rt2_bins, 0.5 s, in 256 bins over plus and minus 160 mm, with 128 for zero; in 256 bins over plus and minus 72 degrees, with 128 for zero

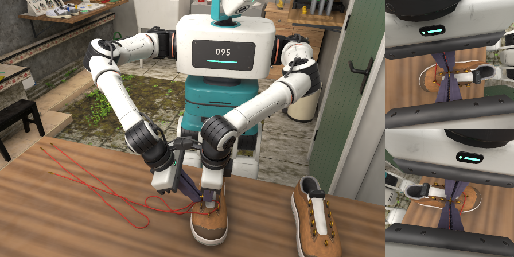R 517 -36 81, -21 47 -86, 97 0 -24, 4. L 518 -2 88, -24 -7 -97, -97 -1 24, 4. Base. Camera 1118 31 695, -83 -11 -54, -14 99 1

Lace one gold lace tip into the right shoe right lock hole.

0 128 128 129 129 128 128 218 128 128 128 129 128 128 255 128 128 128
